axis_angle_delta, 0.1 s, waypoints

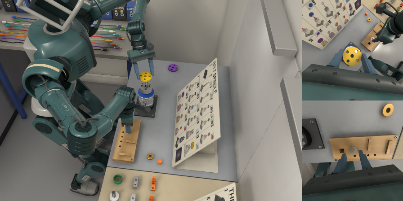R 333 -183 64, 0 0 -100, 18 -98 0, 37. L 383 3 206, 25 -43 -87, -87 -50 0, 55. Base. Camera 517 -911 1103, -8 65 -76, 99 13 1

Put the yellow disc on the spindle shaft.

right position: 0.0 0.1 0.0
left position: 0.4 -0.6 -0.2; rotation: -0.78 0.05 0.62 0.6; gripper: 4.4
base: -0.1 0.0 0.0
